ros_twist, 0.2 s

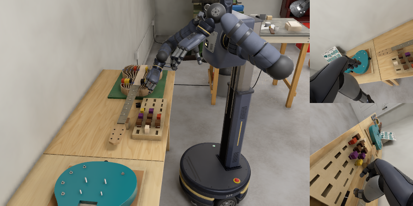R 471 -54 121, 40 -14 -91, 33 94 0, 21, tips 15 22 125, 15 71 125, 7 44 74, -10 40 66, -22 39 60. L 399 382 463, 0 0 -100, -100 0 0, 96, tips 15 12 123, 21 -106 124, 4 -106 125, -13 -107 122, -28 -104 102. Base. Camera 739 1315 877, -18 -84 -52, -97 23 -3

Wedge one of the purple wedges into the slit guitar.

right_twist: {linear: {x: 0.037, y: 0.242, z: -0.016}, angular: {x: -0.01, y: 0.02, z: -0.05}}
right_gripper: {position: 0.021}
right_thumb: {thumb_x: 0.000, thumb_y: 0.000, thumb_z: 0.000}
right_index: {index_x: 0.000, index_y: 0.000, index_z: 0.000}
right_middle: {middle_x: 0.000, middle_y: 0.000, middle_z: 0.000}
right_ring: {ring_x: 0.000, ring_y: 0.000, ring_z: 0.000}
right_little: {little_x: 0.000, little_y: 0.000, little_z: 0.000}
left_twist: {linear: {x: 0.000, y: 0.000, z: 0.000}, angular: {x: 0.00, y: 0.00, z: 0.00}}
left_gripper: {position: 0.096}
left_thumb: {thumb_x: 0.000, thumb_y: 0.000, thumb_z: 0.000}
left_index: {index_x: 0.000, index_y: 0.000, index_z: 0.000}
left_middle: {middle_x: 0.000, middle_y: 0.000, middle_z: 0.000}
left_ring: {ring_x: 0.000, ring_y: 0.000, ring_z: 0.000}
left_little: {little_x: 0.000, little_y: 0.000, little_z: 0.000}
cmd_vel: {linear: {x: 0.000, y: 0.000}, angular: {z: 0.00}}
